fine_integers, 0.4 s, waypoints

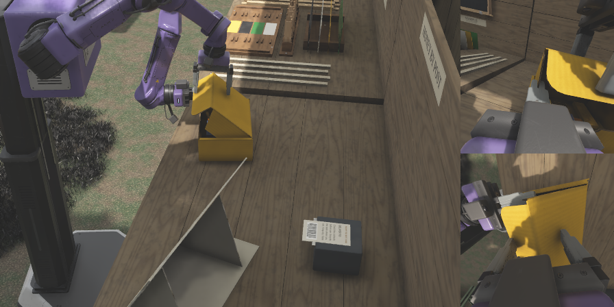R 479 56 166, -7 0 -100, 100 -3 -7, 92. L 477 132 111, 100 -1 3, -1 -100 4, 2. Base. Camera 470 -1543 1011, 3 82 -56, 100 -4 0
47904,5550,16606,-22151,-21539,733,9241,47682,13164,11131,21717,320,22291,223,0,0,0

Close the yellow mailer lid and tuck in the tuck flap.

48499,5522,15926,-22165,-21552,669,9207,47699,13166,11196,21566,346,22405,1623,-6,0,3
